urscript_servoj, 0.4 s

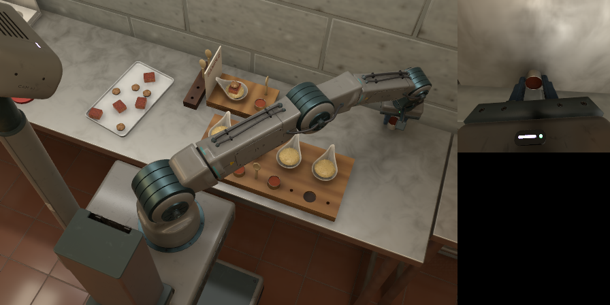R joints 37 76 -7 36 16 62 -55, 652 -449 22, 17 2 -99, -18 98 -1, 34. Torso joints 555. Base. Camera -364 -349 1279, 49 22 -85, 39 -92 -1
servoj([0.6492, 1.3295, -0.1240, 0.6320, 0.2754, 1.0743, -0.9683])
rq_move(177)
set_torso([0.555])
set_base([0.000, 0.000, 0.0000])

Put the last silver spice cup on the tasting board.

servoj([0.6496, 1.3016, -0.1225, 0.6763, 0.2756, 1.0588, -0.9759])
rq_move(184)
set_base([0.000, 0.000, -0.0004])
